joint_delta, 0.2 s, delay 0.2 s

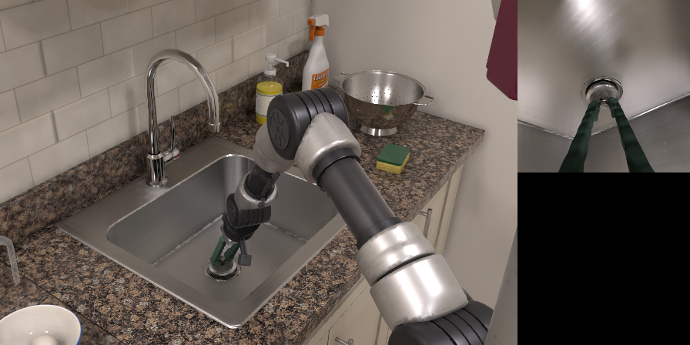R joints 27 61 2 90 4 -3 -6, 663 -306 38, 45 -21 -87, 42 91 0, 18. Torso joints 215. Camera -66 568 977, 50 -69 -52, -80 -59 2

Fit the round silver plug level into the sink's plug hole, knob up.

R500517500491499493500482
